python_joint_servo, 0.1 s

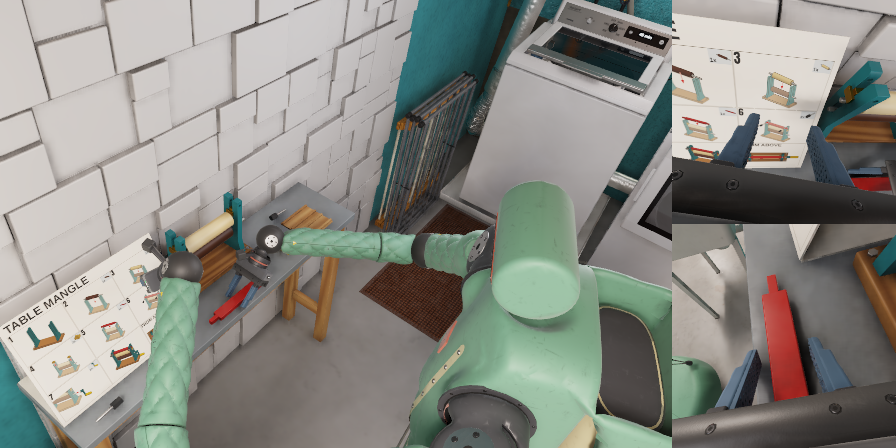R joints 17 44 -25 98 -97 65 -55, 742 -295 797, 22 68 -70, 95 -31 0, 53. L joints 60 20 -65 98 34 -71 -139, 880 -112 1025, 62 -33 -71, -46 -89 0, 53. Torso joints 753. Base. Camera 270 654 2090, 16 -73 -67, -94 -31 11
right.servo_j([0.301, 0.775, -0.436, 1.718, -1.701, 1.143, -0.963])
right.gripper.move(0.053)
left.servo_j([1.053, 0.350, -1.137, 1.715, 0.596, -1.243, -2.422])
left.gripper.move(0.053)
torso.move(0.753)
base.move(0.000, 0.000, 0.000)

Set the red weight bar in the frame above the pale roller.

right.servo_j([0.303, 0.774, -0.436, 1.715, -1.699, 1.145, -0.965])
right.gripper.move(0.013)
